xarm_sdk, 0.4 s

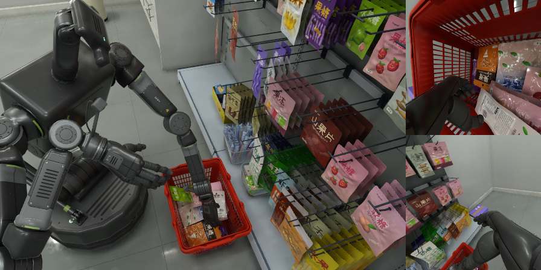R 511 -67 797, 24 71 -67, 93 -36 -4, 96, tips 15 -12 123, 21 106 124, 4 106 125, -13 107 122, -28 104 102. L 604 187 151, 31 54 -78, -22 84 50, 52, tips 14 -14 124, 21 -80 125, 4 -80 126, -12 -81 122, -27 -82 110. Camera 832 -413 1370, -31 62 -72, 89 46 1
right.set_servo_cartesian([511.0, -67.1, 796.7, -176.6, -48.1, 66.4])
right.set_gripper_position(850)
right.move_thumb(14.9, -12.0, 123.1)
right.move_index(21.1, 105.6, 124.2)
right.move_middle(3.9, 106.3, 125.3)
right.move_ring(-12.5, 106.7, 121.6)
right.move_little(-28.2, 104.4, 102.2)
left.set_servo_cartesian([604.4, 187.2, 151.2, 147.3, 22.3, -179.2])
left.set_gripper_position(458)
left.move_thumb(14.5, -13.5, 124.2)
left.move_index(21.0, -80.4, 125.0)
left.move_middle(4.0, -80.3, 125.5)
left.move_ring(-12.4, -81.0, 121.6)
left.move_little(-27.2, -82.5, 109.6)

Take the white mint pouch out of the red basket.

right.set_servo_cartesian([511.1, -67.3, 796.5, -176.6, -48.1, 66.4])
left.set_servo_cartesian([597.2, 195.0, 129.9, 142.8, 25.8, -184.2])
left.move_thumb(14.6, -13.3, 124.2)
left.move_index(21.0, -80.6, 125.1)
left.move_middle(4.1, -80.4, 125.6)
left.move_ring(-12.4, -81.2, 121.7)
left.move_little(-27.1, -82.6, 109.5)
